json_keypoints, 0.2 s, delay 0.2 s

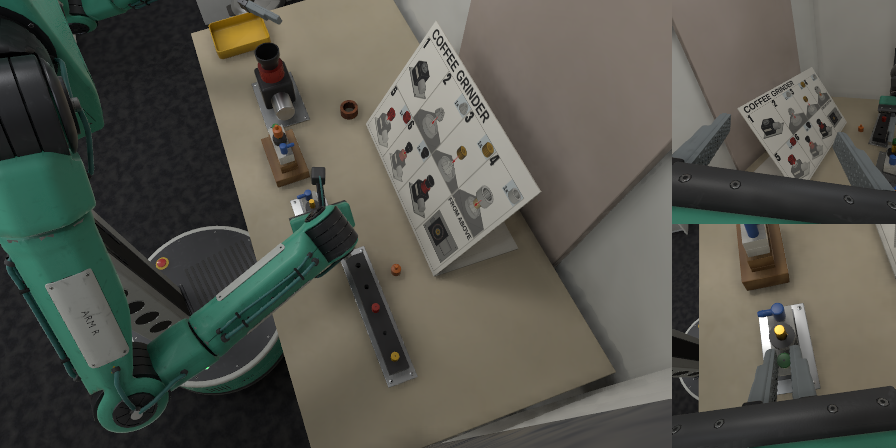R 370 -264 92, 12 60 -79, 98 -19 0, 14. L 525 72 326, 44 -90 -7, -85 -39 -36, 110. Base. Camera 231 -695 944, 17 41 -90, 87 -50 -6
{"right": {"points": [356.0, -336.1, 186.3, 353.9, -260.8, 91.5, 386.9, -267.2, 91.6]}, "left": {"points": [472.2, 179.3, 334.9, 469.5, 46.6, 303.0, 580.0, 96.9, 349.6]}, "base": [0.0, 0.0, 0.000]}

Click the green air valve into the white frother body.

{"right": {"points": [356.3, -335.8, 175.6, 360.9, -261.8, 80.7, 380.5, -265.6, 80.8]}, "left": {"points": [472.3, 179.1, 334.9, 469.7, 46.4, 303.1, 580.1, 96.7, 349.6]}, "base": [-0.1, 0.0, 0.000]}
